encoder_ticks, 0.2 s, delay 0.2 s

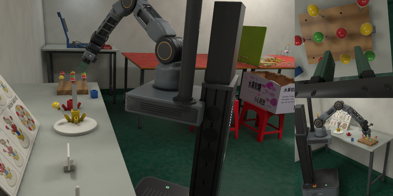R joints 17 43 88 41 40 92, 623 -92 122, 37 32 -87, 65 -76 -1, 41. Torso joints 515. Base. Camera -281 1031 394, 38 -88 -30, -91 -41 5
2243,2543,3049,2512,2501,3099,41,515,0,0,2048

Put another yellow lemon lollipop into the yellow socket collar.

2241,2564,3050,2529,2483,3078,41,515,0,0,2048
